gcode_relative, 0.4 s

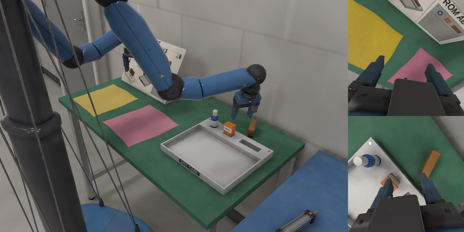R 420 -566 115, 24 17 -96, 57 -82 0, 62. L 532 -2 183, 0 0 -100, 0 -100 0, 94. Base. Camera -649 -714 766, 78 33 -53, 39 -92 -1

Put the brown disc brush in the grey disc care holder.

T1 G91 G1 X18.2 Y-16.6 Z-10.7 A-0.1 B0.0 C-15.2 S62.1
